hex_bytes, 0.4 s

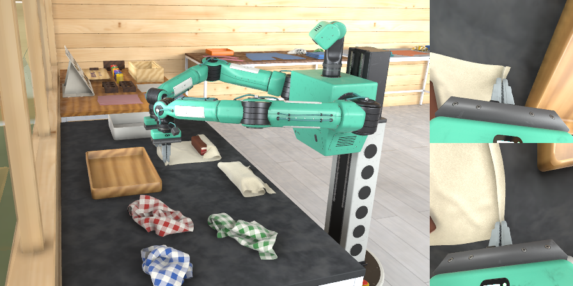R -232 636 1788, 0 100 0, -94 0 -33, 2. L -178 636 1610, -1 100 1, -95 -1 -32, 2. Base. Camera 649, 1 33 94, 100 -2 0

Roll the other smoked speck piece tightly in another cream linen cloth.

7F97E87EE800800800F348027E37E6800800800F44800800800
